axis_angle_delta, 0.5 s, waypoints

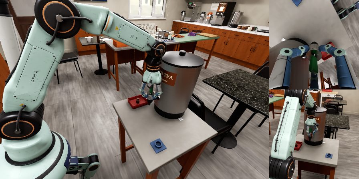R 500 25 964, 2 0 -100, -41 91 -1, 36, tips 0 -26 146, 22 13 147, -23 14 146. Camera 211 -436 1365, 32 76 -57, 93 -37 3

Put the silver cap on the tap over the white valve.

position: 0.0 0.0 0.0; rotation: 0.05 -0.40 -0.91 17.6; gripper: 2.1; thumb: 0.0 0.7 -0.3; index: -1.1 -0.6 -0.4; middle: 1.0 -0.7 -0.4
